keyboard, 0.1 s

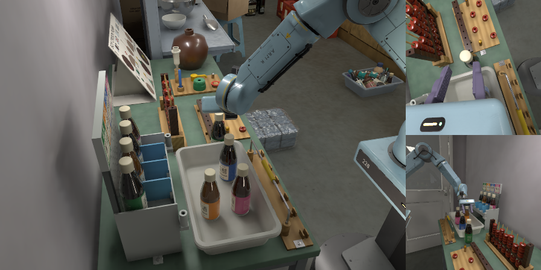R 62 522 809, -5 68 74, 100 1 6, 42. Base. Camera 726, -1 61 79, 100 2 0

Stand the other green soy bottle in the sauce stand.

> f3 w1
